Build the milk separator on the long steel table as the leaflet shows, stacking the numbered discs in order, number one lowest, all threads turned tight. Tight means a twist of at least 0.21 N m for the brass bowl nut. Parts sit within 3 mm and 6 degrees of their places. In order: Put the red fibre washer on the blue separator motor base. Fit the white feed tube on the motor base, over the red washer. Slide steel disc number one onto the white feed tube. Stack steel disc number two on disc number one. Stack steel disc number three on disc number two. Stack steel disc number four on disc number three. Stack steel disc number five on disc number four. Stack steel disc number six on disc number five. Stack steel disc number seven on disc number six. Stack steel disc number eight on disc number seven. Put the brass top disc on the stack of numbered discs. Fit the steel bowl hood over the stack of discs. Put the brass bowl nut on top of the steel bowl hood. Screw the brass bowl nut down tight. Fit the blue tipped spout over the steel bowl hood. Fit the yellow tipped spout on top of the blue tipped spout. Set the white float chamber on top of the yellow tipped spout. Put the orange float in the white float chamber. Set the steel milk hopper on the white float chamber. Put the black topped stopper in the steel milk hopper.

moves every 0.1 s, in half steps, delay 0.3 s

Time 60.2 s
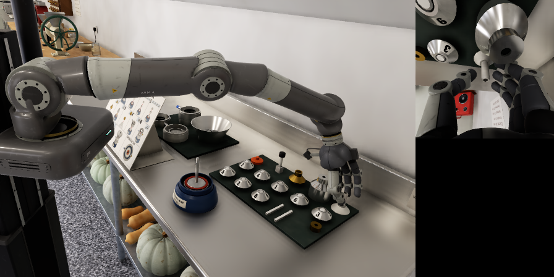C526 R618636444534591477566494575033t500471676i530526678m500527678r470526678e503546432

Rt500505500i500494500m500495500r500495500
Rt500505500i500494500m500494500r500494500
Rt500505500i500494500m500494500r500494500
Rt500505500m500494500r500495500
Rt500502499i500499499m500498499r500499499
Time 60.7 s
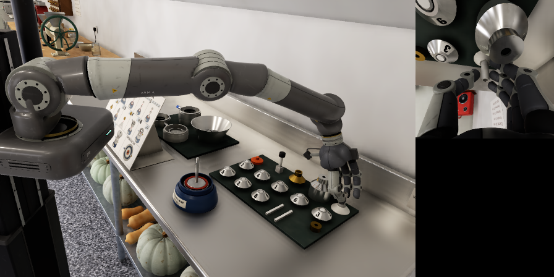C526 R618636444534591477566494575018t500478676i530518678m500519678r470519678e503546432

Rt500505498i500499499m500497498r500499499
Rt500508496i500497498m500494497r500498498
R500494500
R498468500t500508497i500496499m500492497r500497499
R494438499m500491497
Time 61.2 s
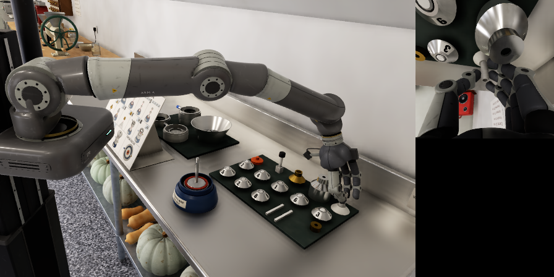C526 R618636444534591477566494575014t500481676i530513678m500518679r470514677e503546432

R478416500502504500500
R457412503502506500500e479392475
R435426505500508502500
R417448503500510502500
R405466505500512502500
